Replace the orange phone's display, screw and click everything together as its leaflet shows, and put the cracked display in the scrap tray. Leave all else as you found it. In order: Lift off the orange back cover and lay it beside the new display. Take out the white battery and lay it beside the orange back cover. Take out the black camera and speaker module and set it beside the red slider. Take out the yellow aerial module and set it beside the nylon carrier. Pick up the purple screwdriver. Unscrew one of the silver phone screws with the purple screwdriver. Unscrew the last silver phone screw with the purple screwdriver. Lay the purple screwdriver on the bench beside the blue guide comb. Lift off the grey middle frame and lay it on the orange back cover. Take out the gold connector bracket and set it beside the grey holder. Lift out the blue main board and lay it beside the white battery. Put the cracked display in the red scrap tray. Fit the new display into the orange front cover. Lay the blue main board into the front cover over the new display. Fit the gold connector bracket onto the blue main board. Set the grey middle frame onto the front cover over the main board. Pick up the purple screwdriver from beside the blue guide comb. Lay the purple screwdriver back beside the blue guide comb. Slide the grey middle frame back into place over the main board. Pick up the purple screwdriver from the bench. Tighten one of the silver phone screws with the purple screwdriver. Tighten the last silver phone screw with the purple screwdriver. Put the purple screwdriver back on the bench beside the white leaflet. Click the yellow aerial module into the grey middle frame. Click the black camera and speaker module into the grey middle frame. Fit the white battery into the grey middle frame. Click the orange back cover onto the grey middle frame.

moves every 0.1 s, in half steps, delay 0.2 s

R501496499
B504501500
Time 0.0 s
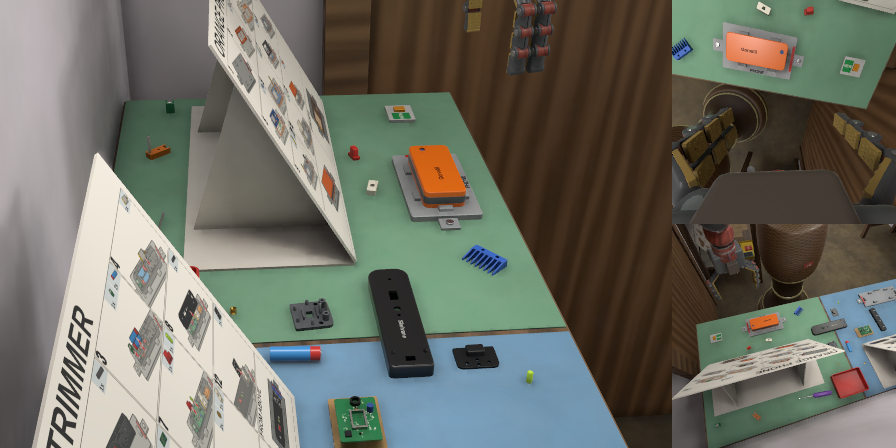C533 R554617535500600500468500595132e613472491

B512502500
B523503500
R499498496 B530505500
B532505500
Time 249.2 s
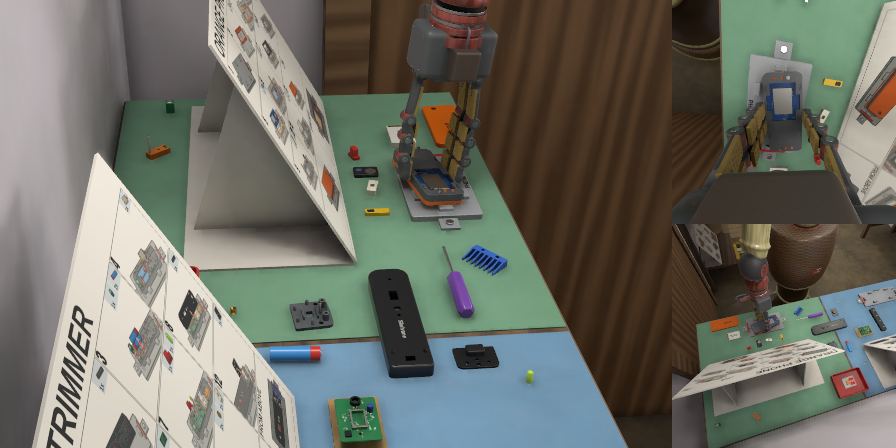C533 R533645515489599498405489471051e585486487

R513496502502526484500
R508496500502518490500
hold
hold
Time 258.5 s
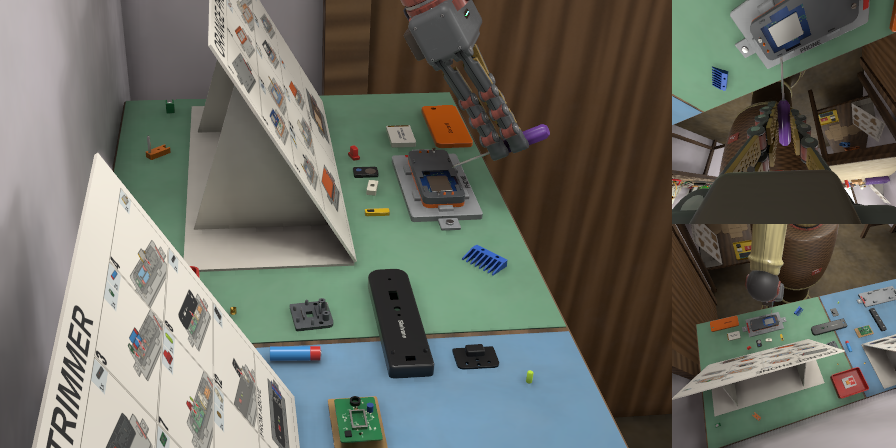C533 R555629506558581490519499598016e573492484

R516536537502468484500
R508548514
R504538501
hold
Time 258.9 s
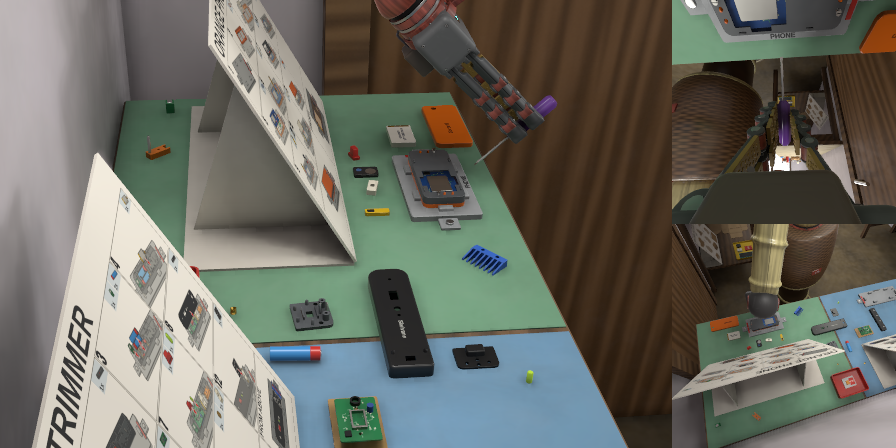C533 R559633517570571506490501600016e566501486

hold
hold
R496504499
R487510498
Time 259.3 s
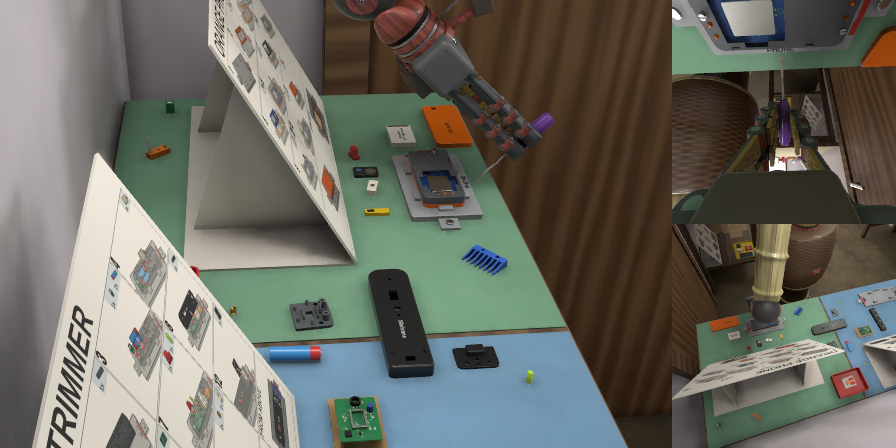C533 R559637518570571507490500599016e566502486

R485504495500500511500
R486492497498500524500
R486482497496500537500
R483482497496500537500
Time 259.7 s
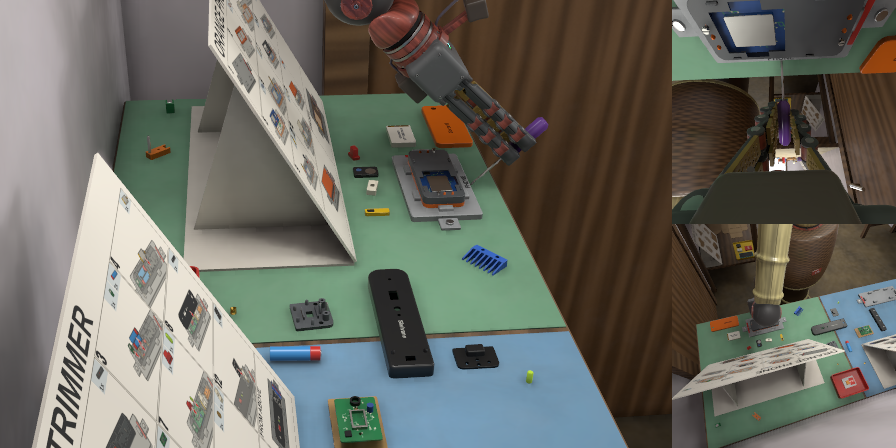C533 R558639517568573507490500599017e567501486

R483484497497500534500
R484486498495500532500
R482486498495500535500
R483488497495500535500
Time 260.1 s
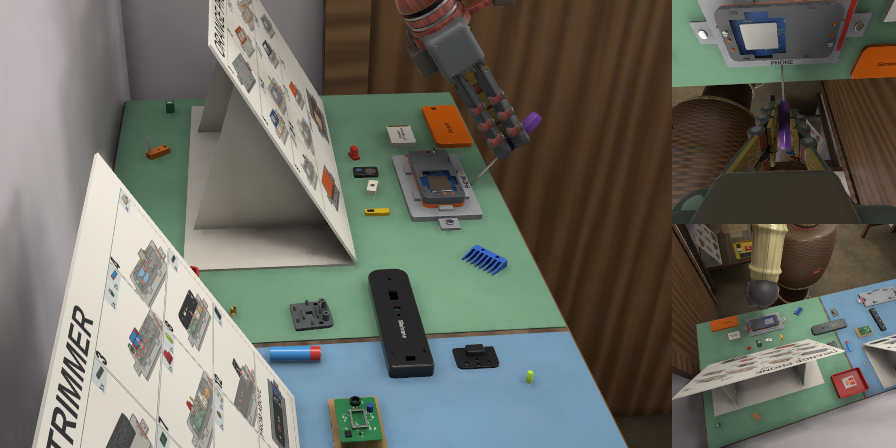C533 R555636517550587506489500599015e577490484

R485490495497502534500
R486492497497502534500
R486494497497500534500
R485498495497500534500
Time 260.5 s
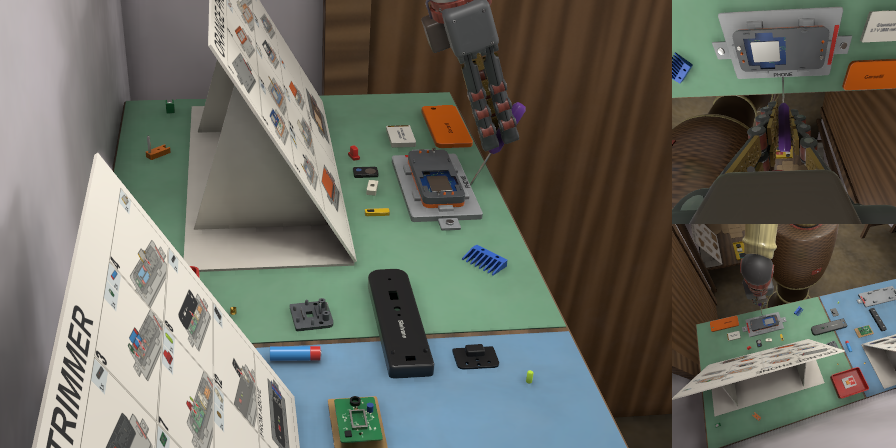C533 R552634517531595503490500599015e584484483

R485500495497500534500
R486502497495500532500
R493504498
R499508499498500510490
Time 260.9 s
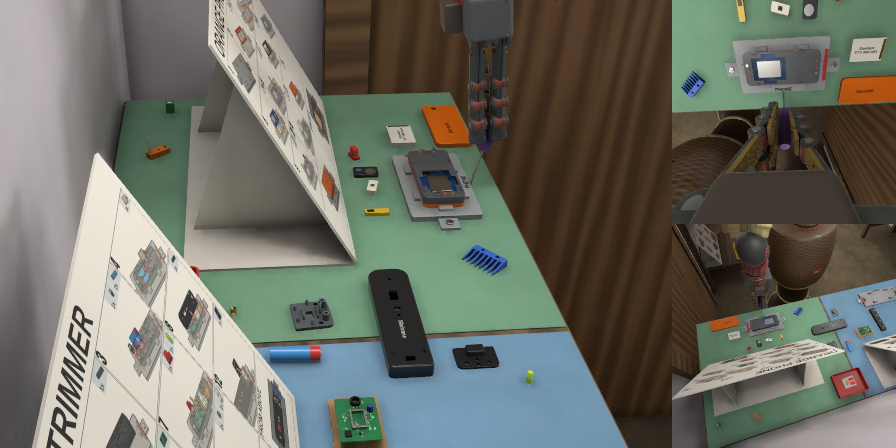C533 R549632516509600501490500599015e593478482

hold
hold
hold
hold
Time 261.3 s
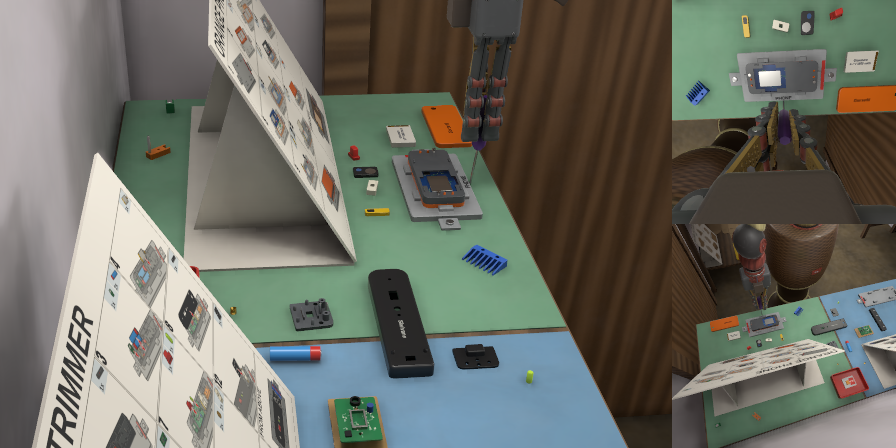C533 R547632517500600500490500599015e596477482

hold
hold
hold
R506504497
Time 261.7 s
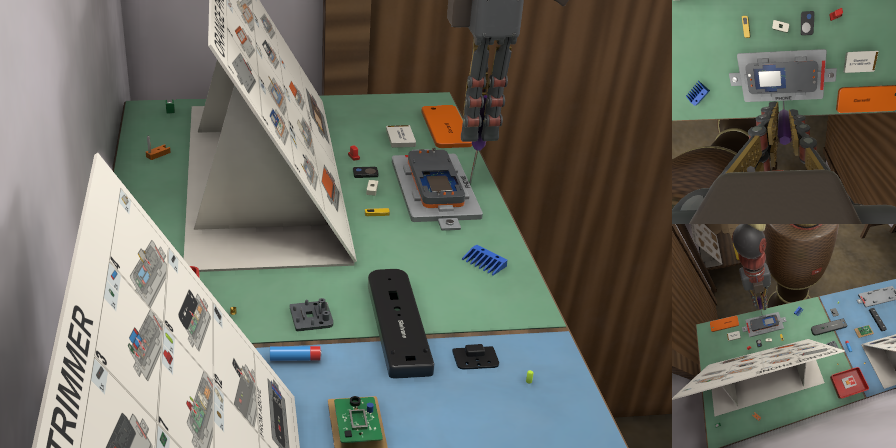C533 R547632517500600500490500599014e596477482

R506500497500500500508
hold
R503500497
R500500497
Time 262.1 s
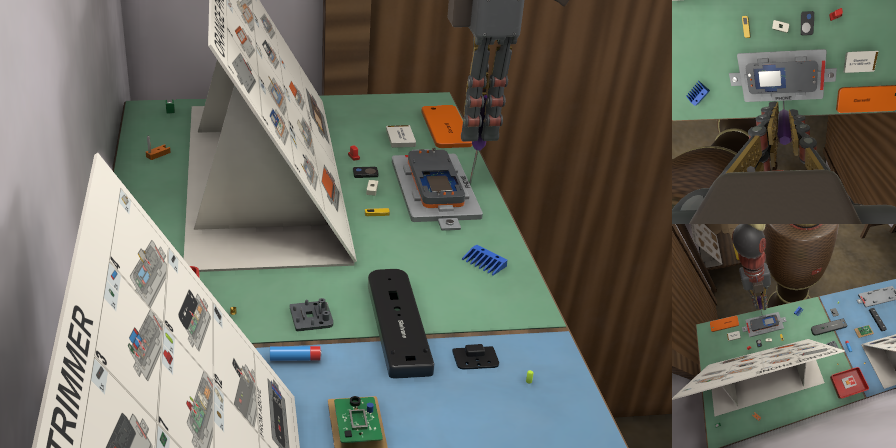C533 R547632517500600500490500599014e596477482

R494500497
R490500496
R490500496
hold
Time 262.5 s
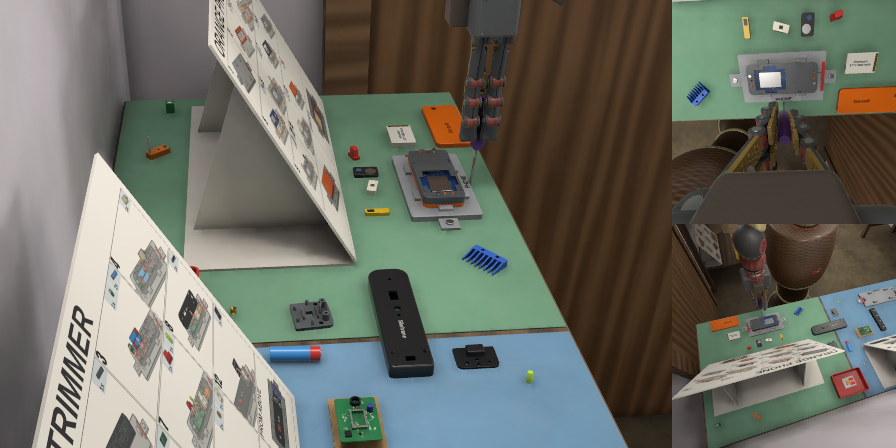C533 R546632516500600500489500599015e596477482

R501500499
hold
R504500499501500501490
hold
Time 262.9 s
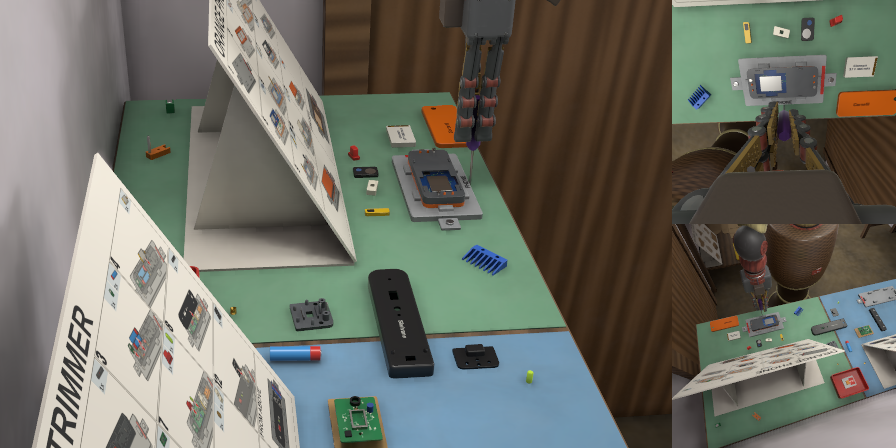C533 R545632516500600500489500599015e595477482

hold
hold
hold
hold
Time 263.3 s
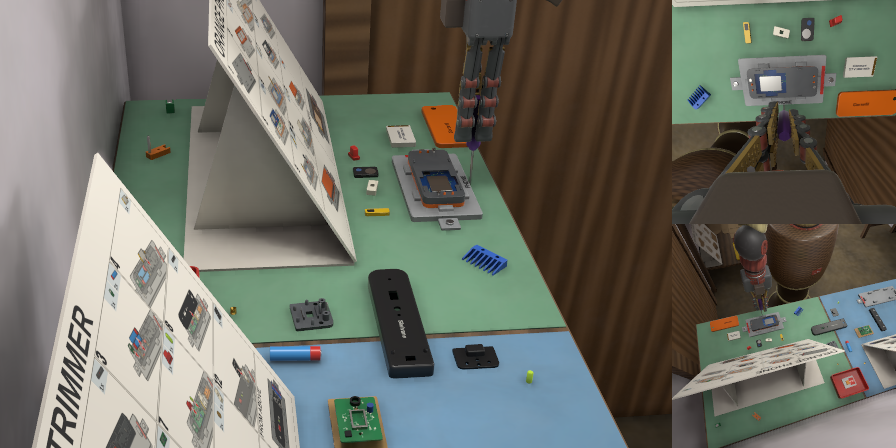C533 R545632516500600500489500599014e595477482

hold
hold
R506478500
R507458502500498500500
R497442508499488501500
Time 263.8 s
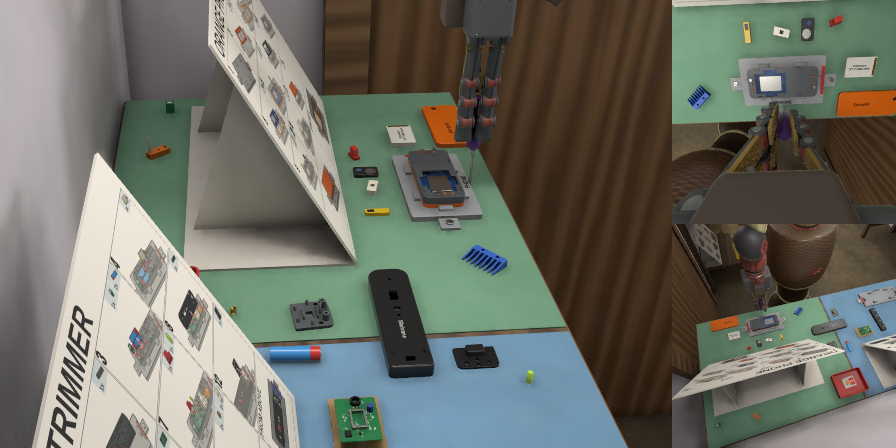C533 R545632516500600500489500599014e596477482

R488446517499472499500
R471464531500450500500
R460486542500436500500
R458500543500430500500
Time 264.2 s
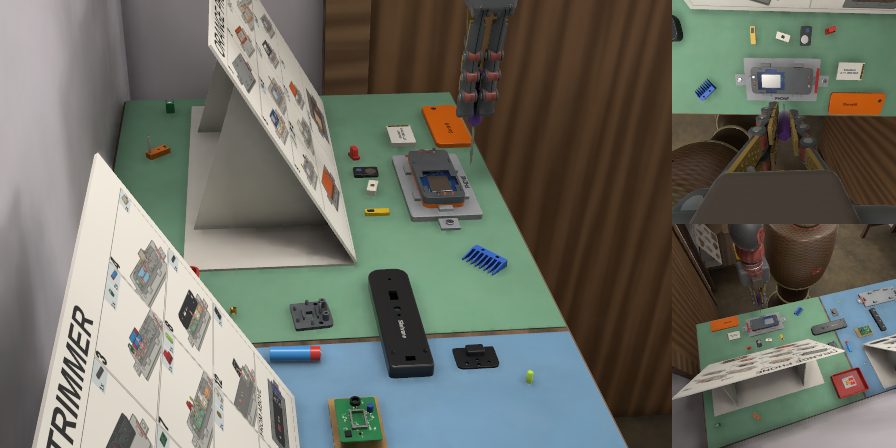C533 R544622519500600500476500597014e599473480

R461500540500436500500
R478502524501458501500
R494504508
hold
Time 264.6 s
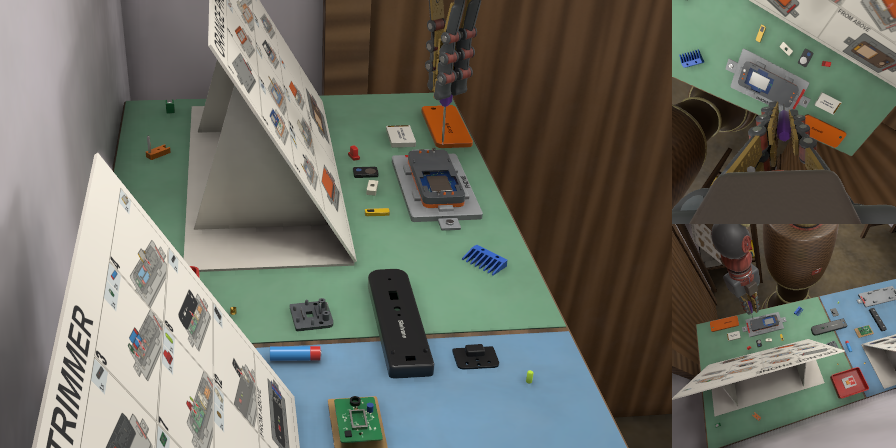C533 R535622528501600499436501577014e594477485

hold
R501496499
hold
hold
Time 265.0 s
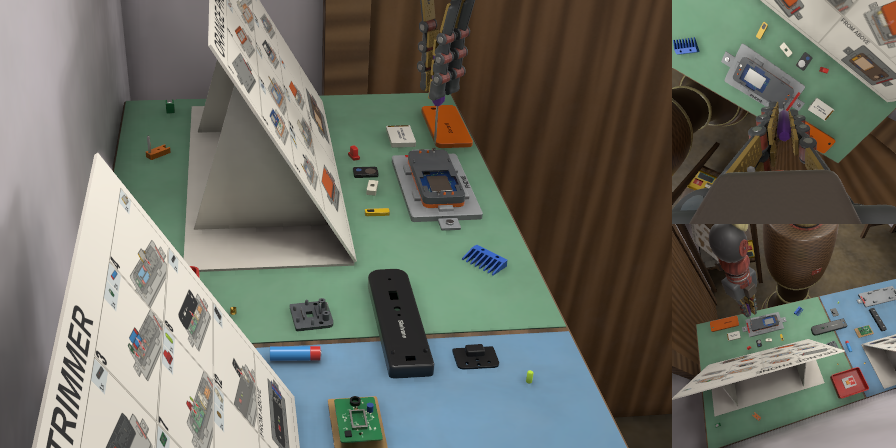C533 R535623528500600500433500575014e593478485

R501502499
R501508499
R501510499
R503506500
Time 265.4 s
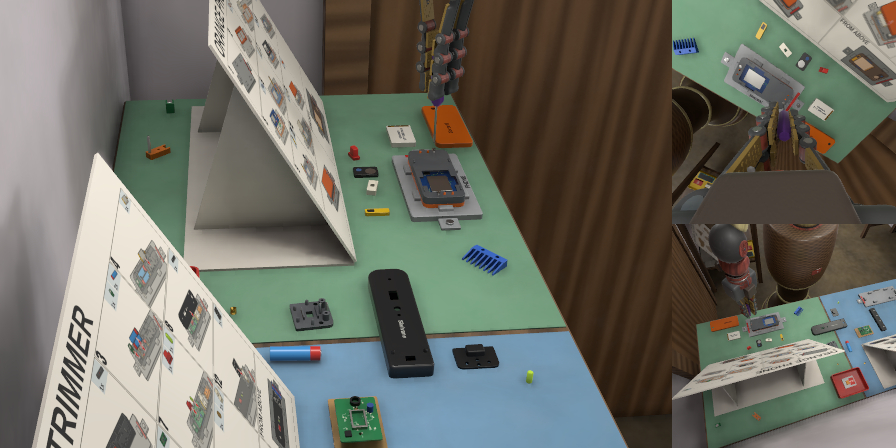C533 R535624528500600500433500575014e593478486

hold
R504500499
hold
hold
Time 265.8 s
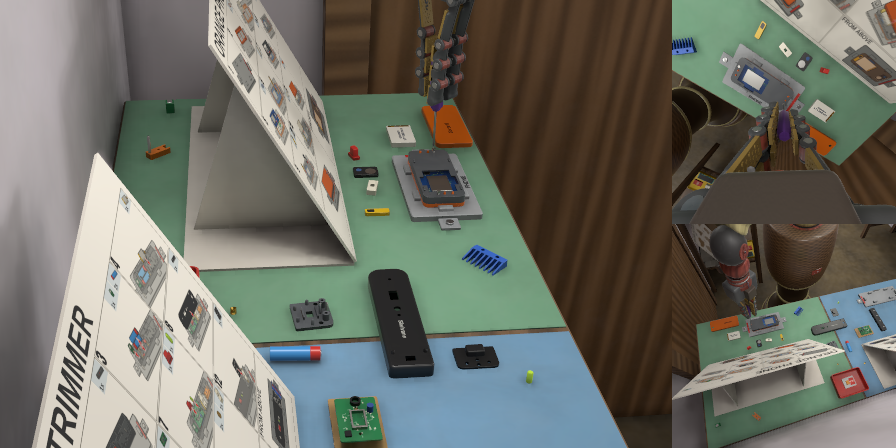C533 R534625528500600500433500575014e592479486

R504500499
hold
R507500499
R508500500
hold
R507500499
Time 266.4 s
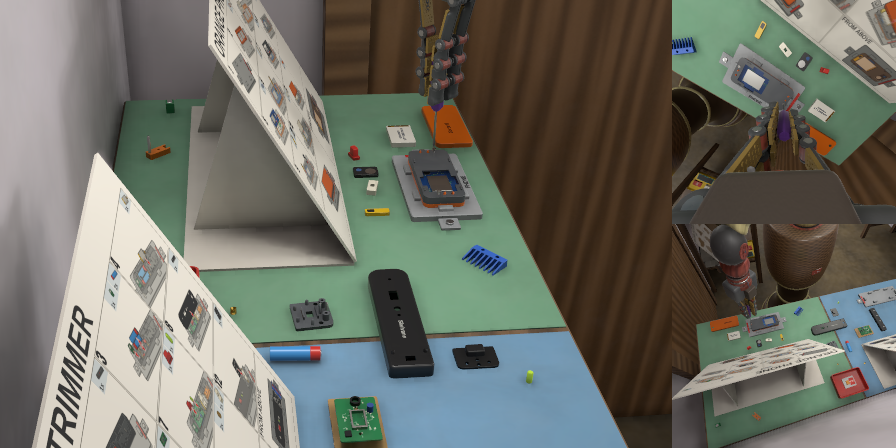C533 R535625528499600500433500575014e593479486

hold
R507500499
hold
hold
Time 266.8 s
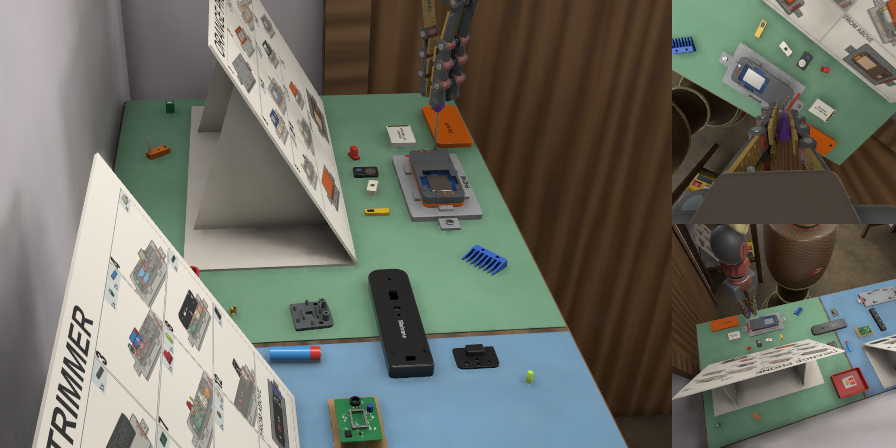C533 R535625528499600500433499575014e593478486

R504500499
hold
hold
R501500499500542497500
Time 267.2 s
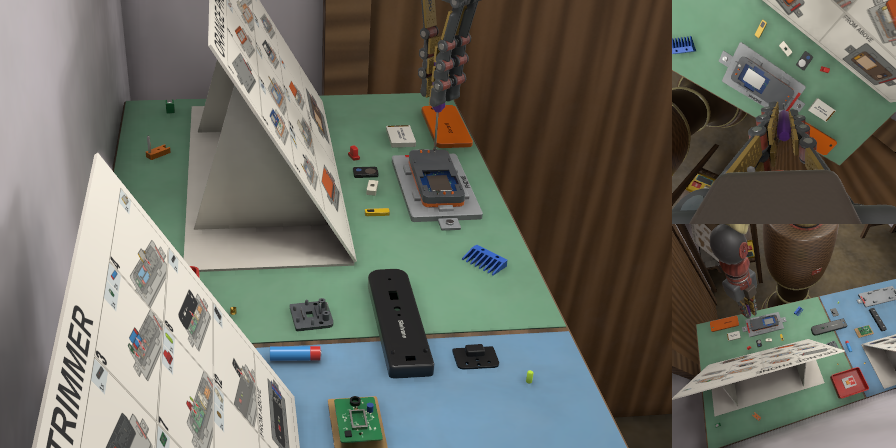C533 R535625528499600500433499575014e593479486

R499498501500584497500
R500500503499606499500
R501500504500608500500
R503498503500608500500
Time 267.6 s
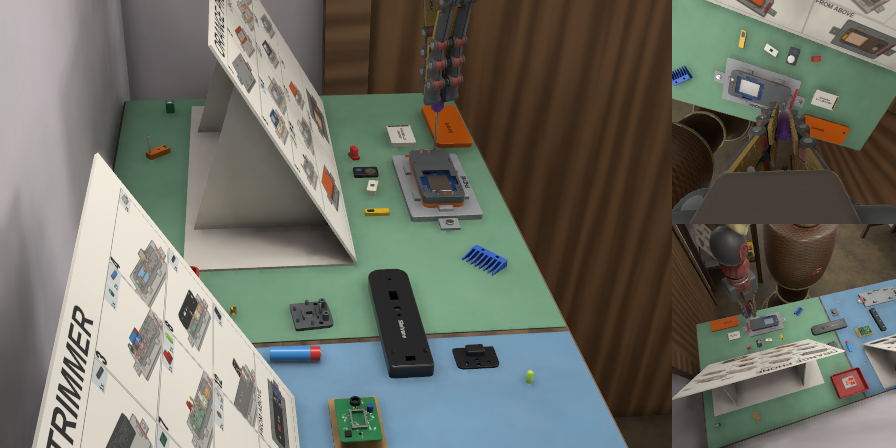C533 R535625529500600500465500594014e592479486

R504498501500608500500
R504500501500610500500
R506500503500610500500
R506498503500608500500
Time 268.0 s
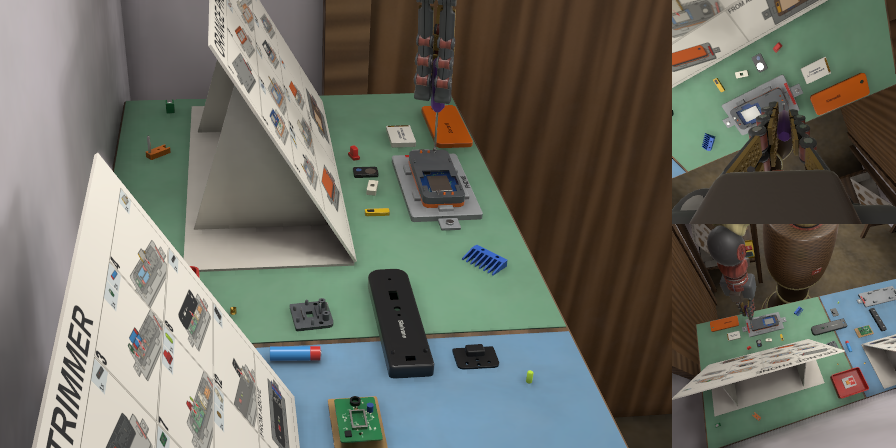C533 R535625530500600500548500588014e592479487

R507498502500608500500
R507498499500608500500
R507498499500608500500
R506498497500608500500
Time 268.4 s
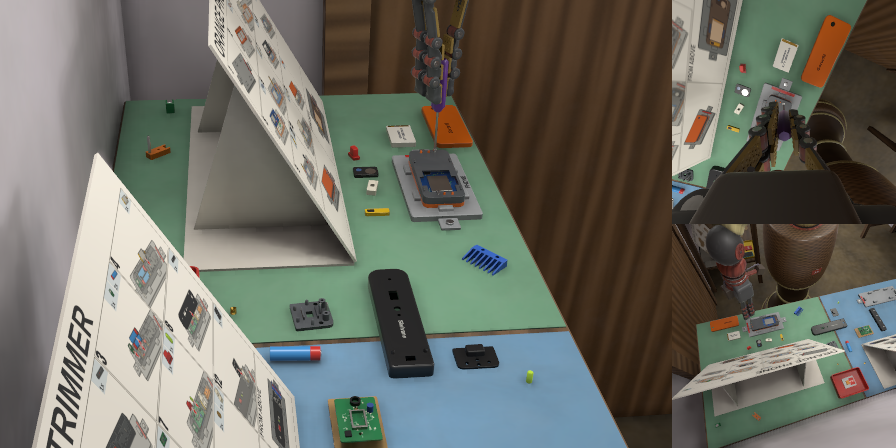C533 R536625530500600500595500531014e593479487

R506500497500608500500
R506498494500608500500
R506498494500608500500
R506498494500608500500
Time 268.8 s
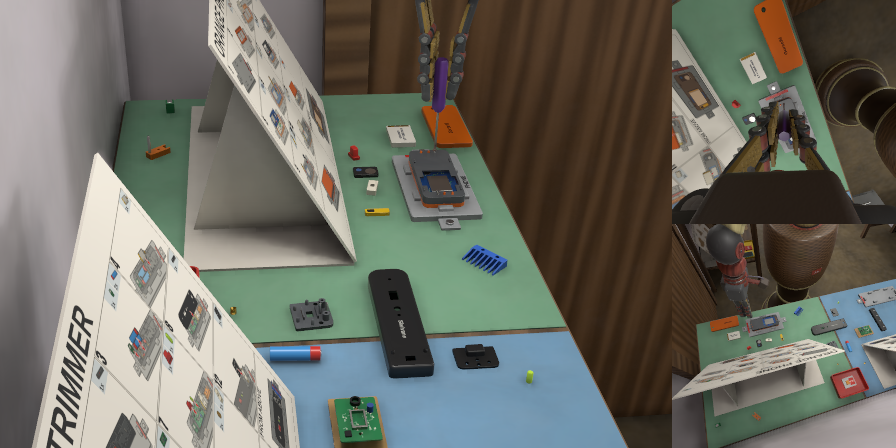C533 R537625530500600500594500466014e593479487

R503498494500598500500
R503490497499548501500
R501484499499486501500
R499484501500428503500
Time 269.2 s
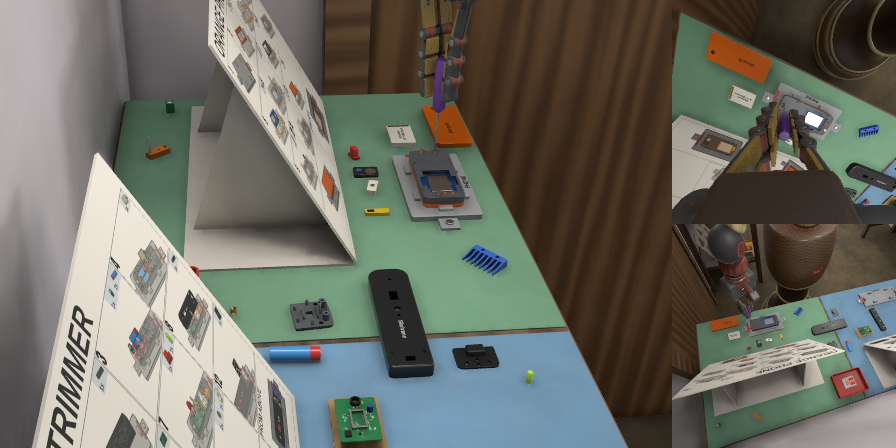C533 R537625529501600500549500413014e594479487

R499492501500392500500
R499498501500376500500
R496498501500374500500
R496496499499374501500
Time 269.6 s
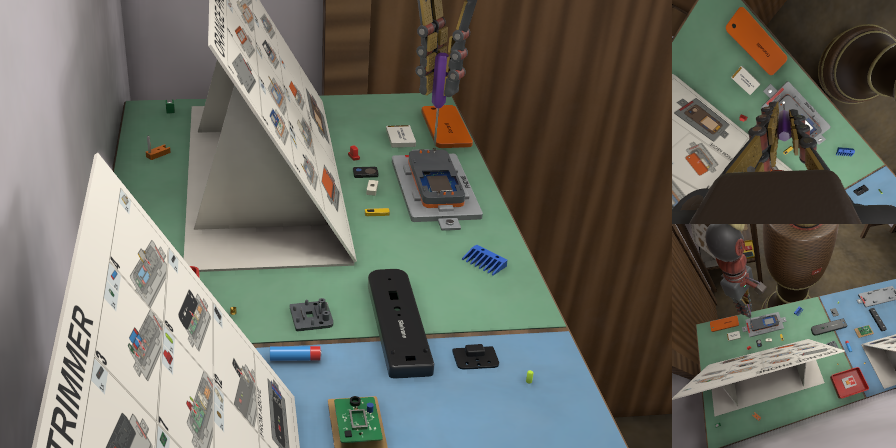C533 R537624530500600500592500461014e594478487

R497496497499372501500
R497498497499372501500
R497498497500372500500
R499498496500374500500
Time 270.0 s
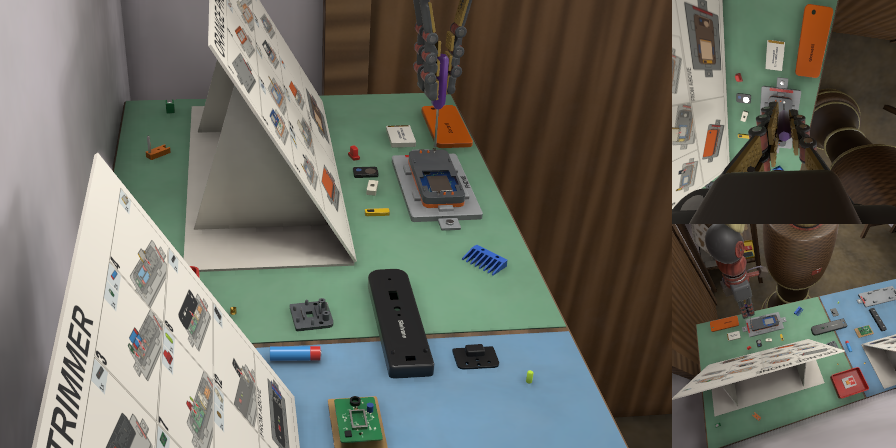C533 R535624530500600500588500547014e593479487

R500498494500374500500
R503498494499372501500
R503498494499372501500
R503498494499372501500
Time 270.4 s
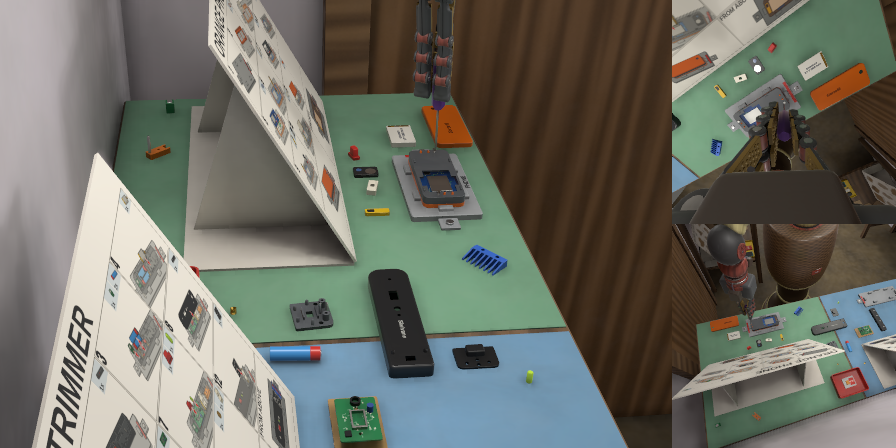C533 R535624529501600500518500598014e593479486

R503498494501380501500
R503500497501422501500
R503500497500468500500
R501500499
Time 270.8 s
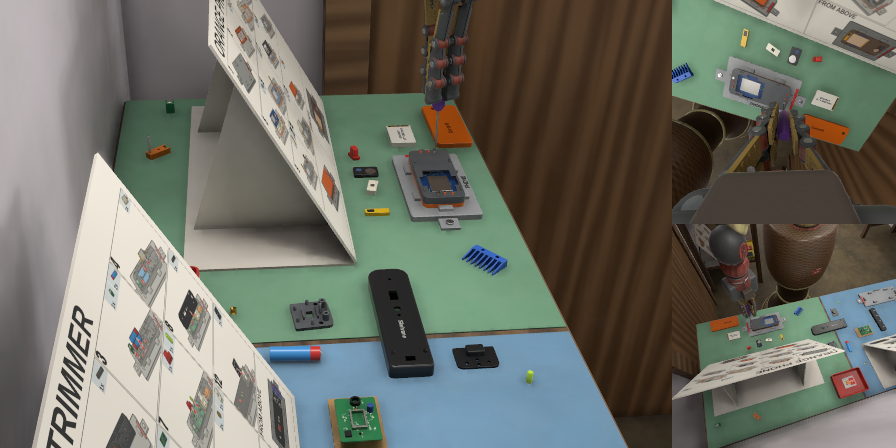C533 R535625528500600500444500583014e593479486

R499500499
hold
R499500499
R499500499
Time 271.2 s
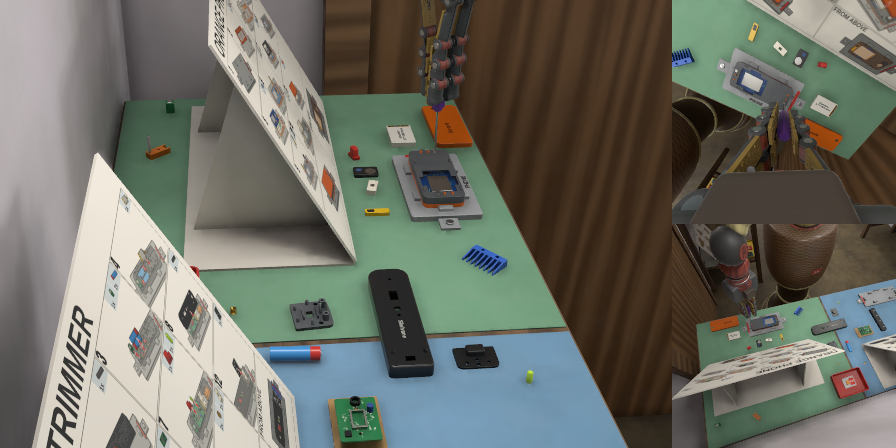C533 R535625528501600500442500582014e592479486

hold
hold
R501500499
hold
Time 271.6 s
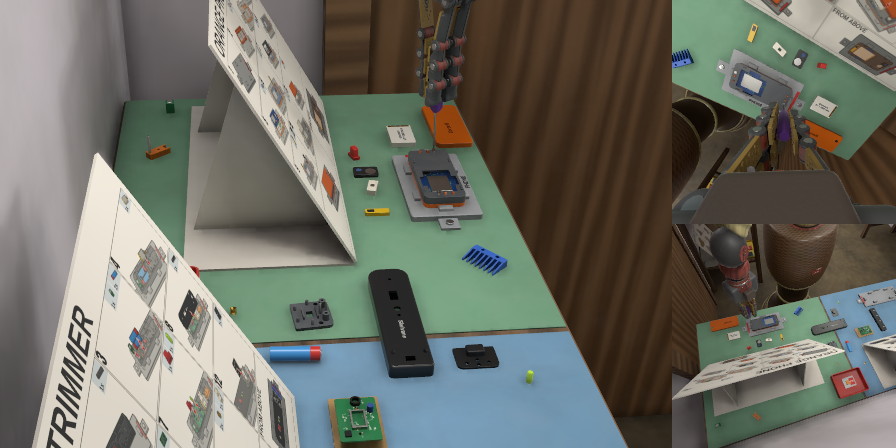C533 R534625528501600500442501582014e592480486

hold
R503500500500546503500
R506500503501592501500
R506498503501616501500
R506500503500618500500
R506500503500620500500
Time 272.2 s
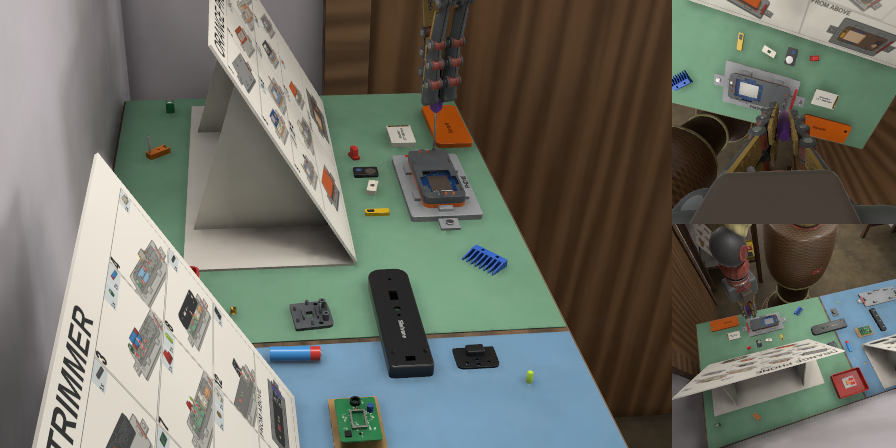C533 R534625529500600500479500598014e592480486

R506500503500620500500
R507500502500618500500
R507500502500618500500
R508500500500618500500
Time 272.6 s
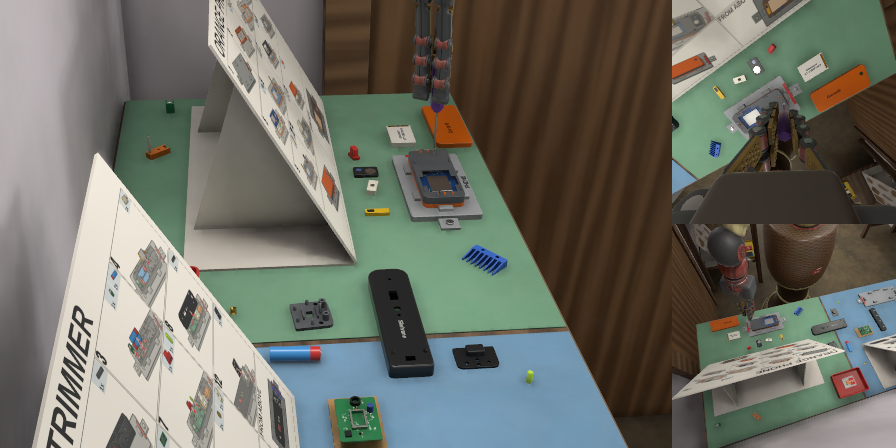C533 R535625530500600500558500582014e592480487

R508500500500618500500
R510500499500618500500
R509498497500618500500
R509500495500618500500
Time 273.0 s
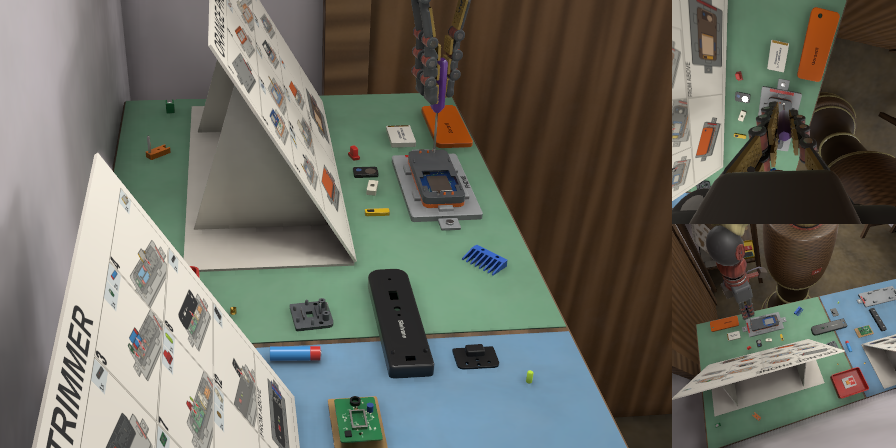C533 R536625530500600500599500513014e593480487

R509500495500618500500
R507500493500618500500
R506498494500608500500
R504490496500554500500
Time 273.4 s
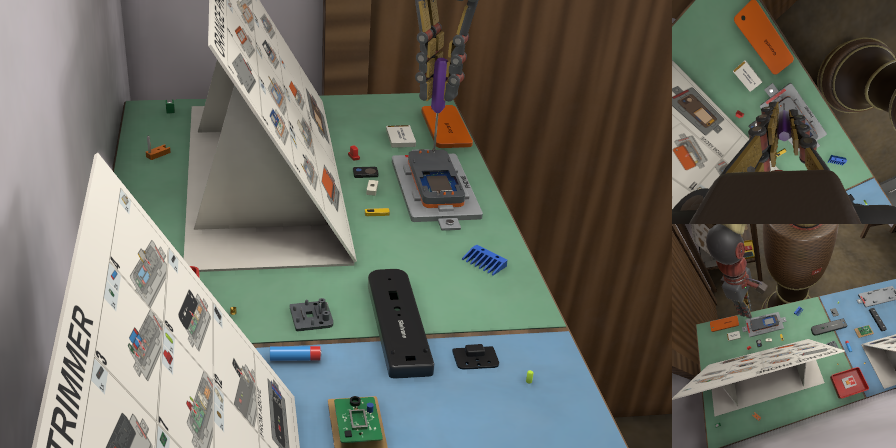C533 R537625530500600500577500436014e594479487

R501484499500490500500
R500484500500428500500
R500492503499392501500
R499498504499376501500
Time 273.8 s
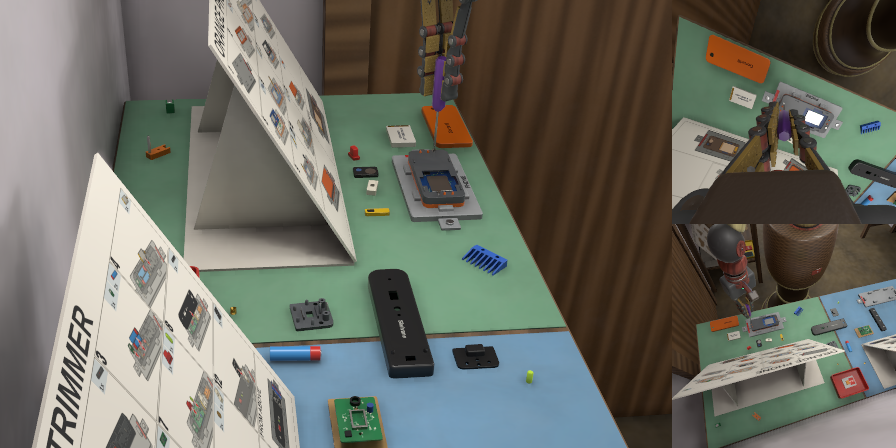C533 R537624530500600500560500420014e594478486

R497500503499374501500
R496498501500372500500
R496498499500372500500
R496498499500372500500
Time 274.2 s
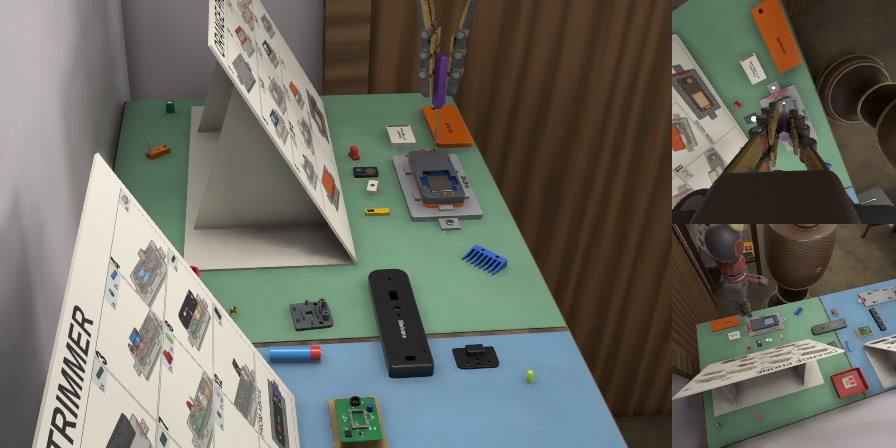C533 R536624530500600499600500493014e594479487

R497498497500374500500
R499498496499374501500
R497498494499372501500
R499498493499372501500
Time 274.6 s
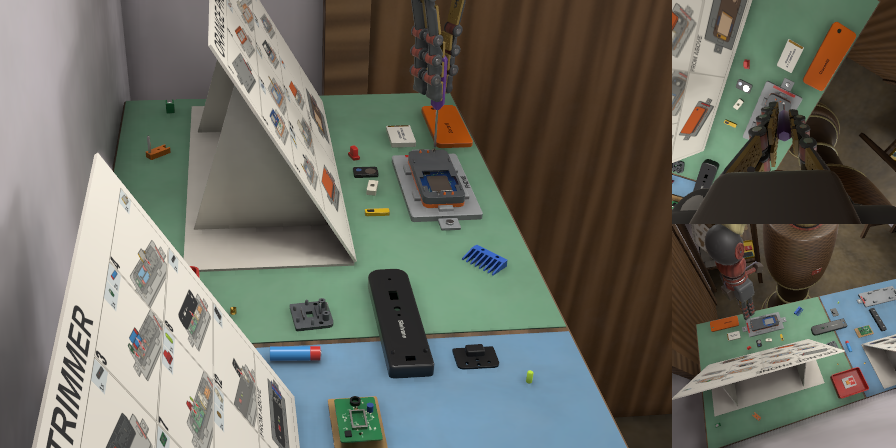C533 R535624530501600500576500566014e593479487

R500498492501372501500
R503498492500372503500
R504498493500380500500
R504498496500422500500
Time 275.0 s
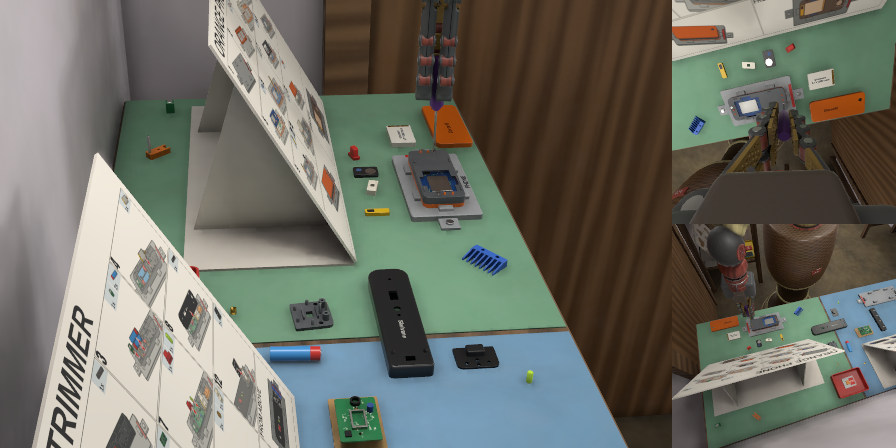C533 R534625529500600500485500599014e593479486

R503500497500468500500
R503500497
R506500497
R507500499
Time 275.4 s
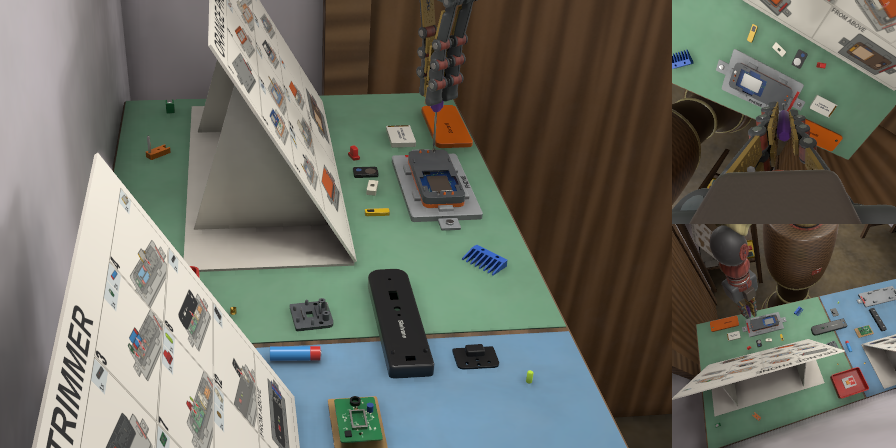C533 R534625528500600500442500582014e593479486

hold
R507500499
R507500499
Re486500508
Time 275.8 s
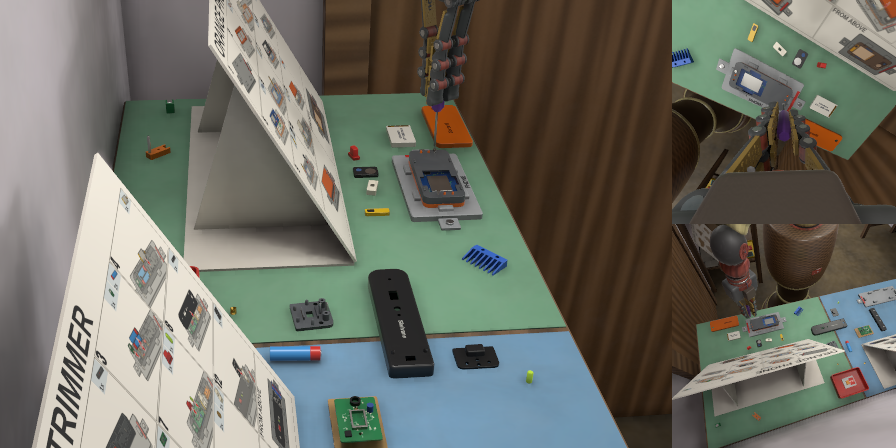C533 R535625528500600500442500582014e593479486

R506500500
hold
R504500499
hold
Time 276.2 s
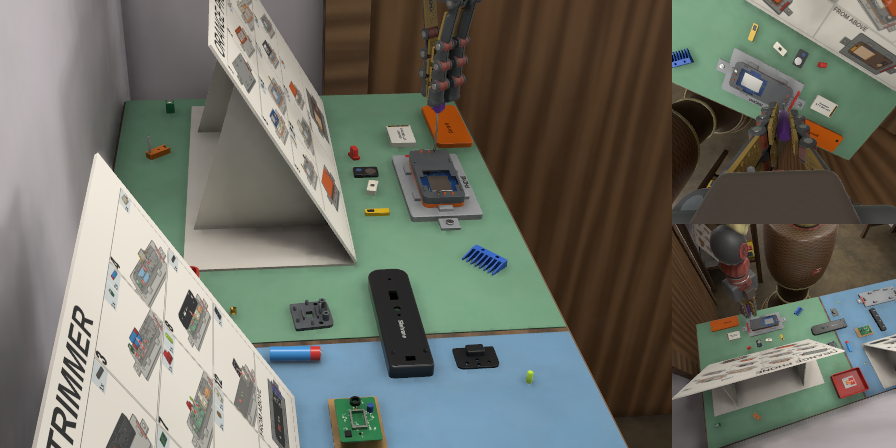C533 R535625528499600500442500582014e593479487

hold
R501500501501546499500
R500500503501592499500
R500500503500616497500
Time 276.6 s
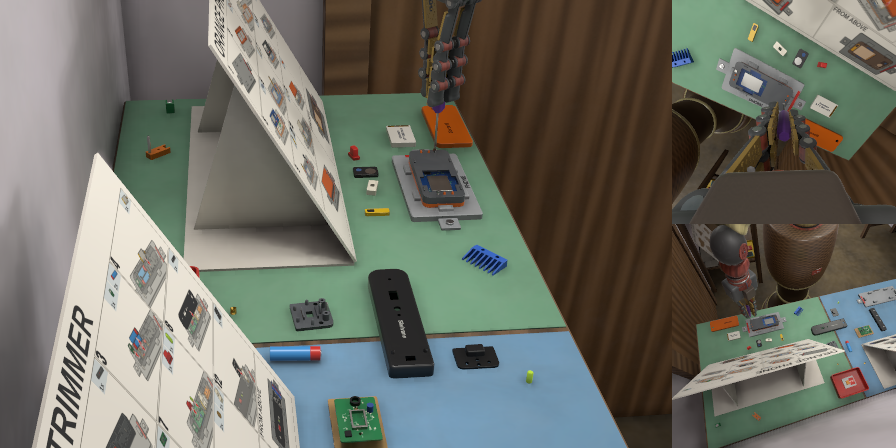C533 R535625528499600500444500583014e593479486

R501500504500618500500
R504500504500620500500
R506498503501620501500
R506500503500620500500
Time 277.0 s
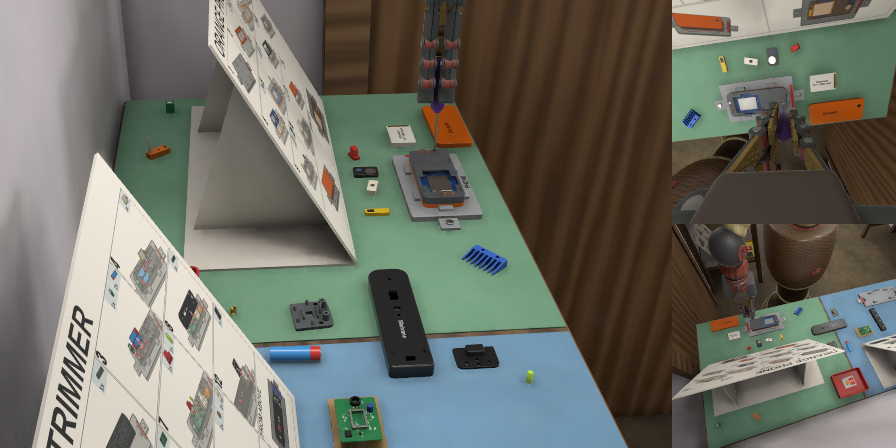C533 R535625529500600500519500598014e592479487

R506500500500620500500
R506500500500618500500
R507500499500618500500
R507500499500618500500
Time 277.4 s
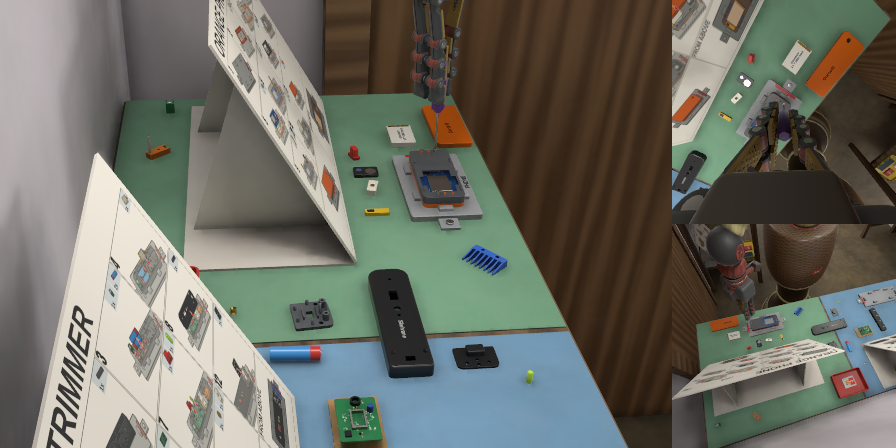C533 R535626530500600500586500552014e592479487

R509500497500620500500
R507500496500620500500
R506500494500620500500
R506500494500618500500
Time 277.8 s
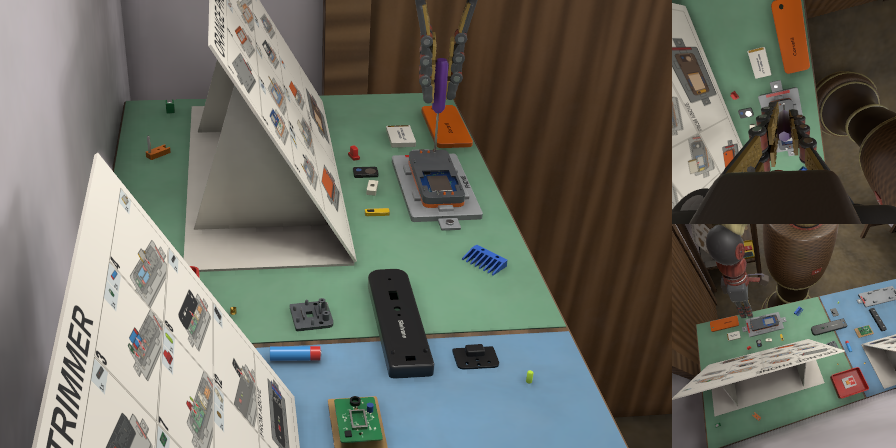C533 R536626530500600500598500482014e593479487

R504498493501608501500
R503490494501554501500
R501484499500490500500
R499484501499430501500
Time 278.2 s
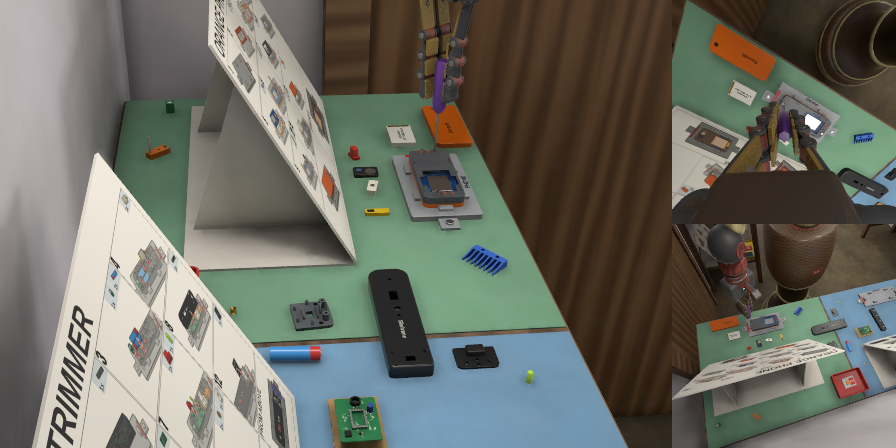C533 R537626530500600500555500417014e593479487

R499492504499394501500
R497498503499376501500
R497498500500372500500
R496498499500372500500
